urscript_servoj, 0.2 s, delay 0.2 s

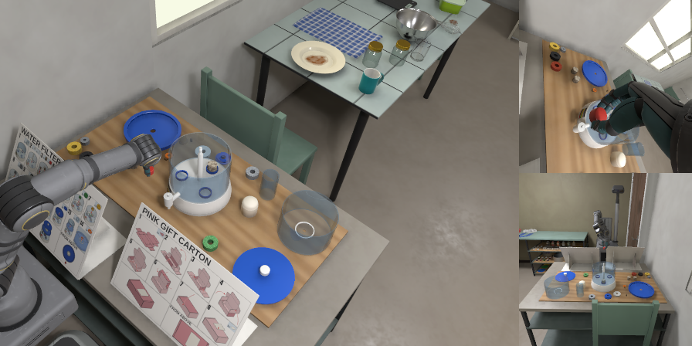R joints 52 24 50 97 14 43 -57, 530 1 300, 0 1 -100, 76 65 0, 22, tips 13 21 105, 21 55 106, 6 56 106. Torso joints 579. Base. Camera -32 -699 1317, 57 34 -75, 61 -78 11
servoj([0.9129, 0.4129, 0.8783, 1.6911, 0.2397, 0.7467, -0.9915])
rq_move(186)
set_thumb([0.013, 0.021, 0.105])
set_index([0.021, 0.055, 0.106])
set_middle([0.006, 0.056, 0.106])
set_torso([0.579])
set_base([0.000, 0.000, 0.0000])

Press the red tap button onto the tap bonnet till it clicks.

servoj([0.9169, 0.4091, 0.8808, 1.6946, 0.2431, 0.7466, -0.9938])
rq_move(232)
set_thumb([0.014, 0.030, 0.103])
set_index([0.019, 0.049, 0.104])
set_middle([0.005, 0.053, 0.105])
set_base([0.016, 0.000, 0.0000])
